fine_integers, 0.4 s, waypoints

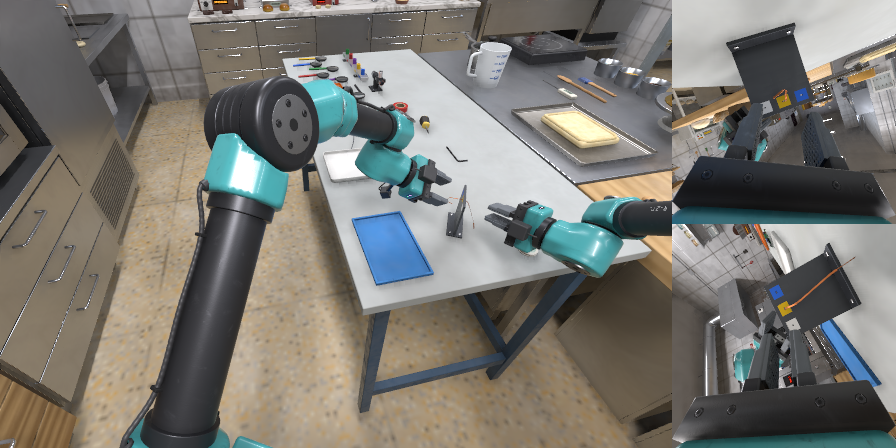R 693 -161 111, 57 80 -19, -32 0 -95, 16. L 732 -34 116, 28 -82 -50, 88 1 47, 46. Camera 48 24 625, 68 21 -70, 29 -96 0
69329,-16052,11066,-16002,7547,-2639,1591,73157,-3442,11608,16759,12967,-4014,4581

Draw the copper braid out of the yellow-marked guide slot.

70549,-14518,11102,-15861,7360,-2945,1591,74517,-5449,9098,16744,12978,-4007,4581
